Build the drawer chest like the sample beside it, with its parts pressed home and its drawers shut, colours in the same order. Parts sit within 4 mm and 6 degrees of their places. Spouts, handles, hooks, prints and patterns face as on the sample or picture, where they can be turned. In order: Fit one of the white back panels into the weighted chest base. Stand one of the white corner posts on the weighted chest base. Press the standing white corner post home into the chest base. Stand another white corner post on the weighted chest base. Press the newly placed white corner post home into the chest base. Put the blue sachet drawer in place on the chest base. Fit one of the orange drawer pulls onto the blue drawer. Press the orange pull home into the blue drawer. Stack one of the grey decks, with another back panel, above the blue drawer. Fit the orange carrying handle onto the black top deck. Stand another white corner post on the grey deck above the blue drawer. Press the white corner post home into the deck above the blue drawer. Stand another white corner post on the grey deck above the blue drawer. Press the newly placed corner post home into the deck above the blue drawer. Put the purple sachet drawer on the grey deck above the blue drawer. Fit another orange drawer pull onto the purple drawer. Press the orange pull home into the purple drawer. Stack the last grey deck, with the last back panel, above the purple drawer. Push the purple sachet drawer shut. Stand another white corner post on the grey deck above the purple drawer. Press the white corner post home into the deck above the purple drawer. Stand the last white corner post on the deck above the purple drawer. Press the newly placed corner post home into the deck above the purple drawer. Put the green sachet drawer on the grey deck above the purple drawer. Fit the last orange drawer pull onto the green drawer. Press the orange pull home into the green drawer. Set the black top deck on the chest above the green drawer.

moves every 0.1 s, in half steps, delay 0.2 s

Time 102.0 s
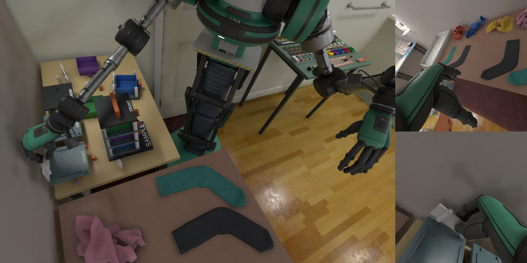C553 R408671331488599493411486457000t515540625i524554625m507553626r490543556l478542551e463610425 L626610326500600500533500594096t515512623i521394624m504394626r487393622l472396602e657614411

hold
R501500501503496503500
R501500501504494504500m498487493
R500500503506492506500
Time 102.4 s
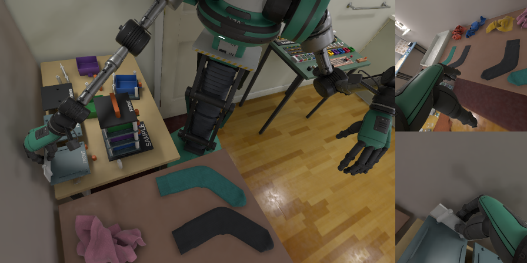C553 R408671331487599493411486457000t515540625i524554625m507553626r490543556l478542551e463610425 L626610326500600500533500594096t515512623i521394624m504394626r487393622l472396602e657614411

R500500503504492504500
R499502501503496503500
R500504500
hold
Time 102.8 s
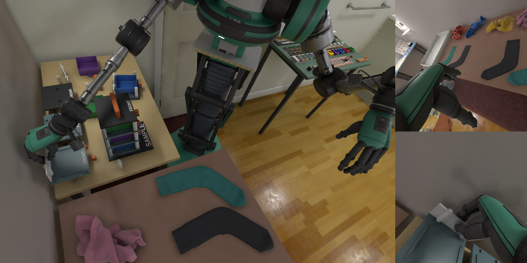C553 R408671331484599496414484451000t516540625i524554625m509553626r490543556l478542551e463610426 L626610326500600500533500594096t515512623i521394624m504394626r487393622l472396602e657614411

R500500500
Ri498493497m496487492
hold
hold
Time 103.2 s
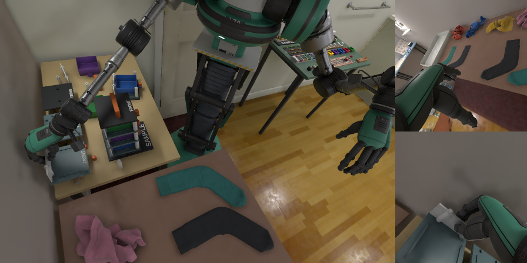C553 R408672331484599496414484451000t516540625i524554625m509553626r490543556l478542551e463610425 L626610326500600500533500594096t515512623i521394624m504394626r487393622l472396602e657614411

R499500501501498499500
hold
R500502500
R500506500
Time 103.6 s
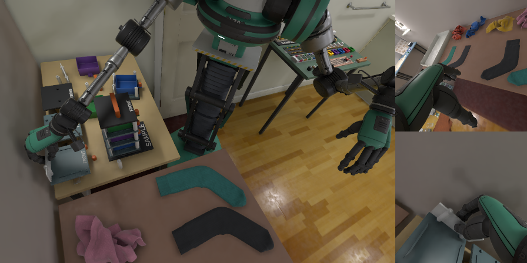C553 R408672332484599496414485451000t516540625i524554625m509552625r490543556l478542551e463610425 L626610326500600500533500594096t515512623i521394624m504394626r487393622l472396602e657614411

R500508500
R500510500
R500508500
R501508501
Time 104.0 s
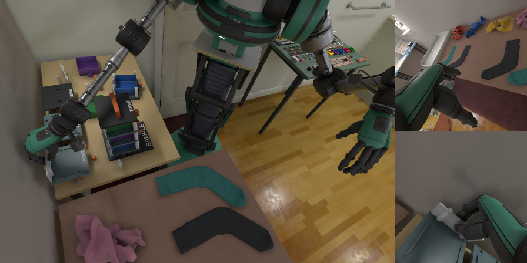C553 R408673332485599497414485451000t516540625i524554625m509552625r490543556l478542551e463610425 L626610326500600500533500594096t515512623i521394624m504394626r487393622l472396602e657614411

hold
hold
hold
R500494500
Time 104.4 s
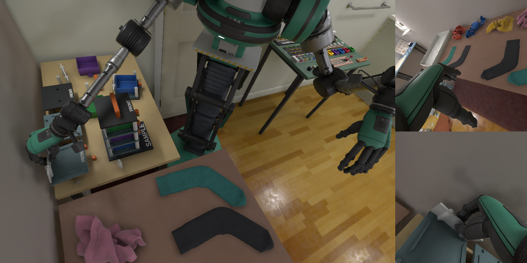C553 R408674332484599496414485450000t516540625i524554625m509552625r490543556l478542551e463610425 L626610326500600500533500594096t515512623i521394624m504394626r487393622l472396602e657614411

R500488500
R499484501
R500482500
hold
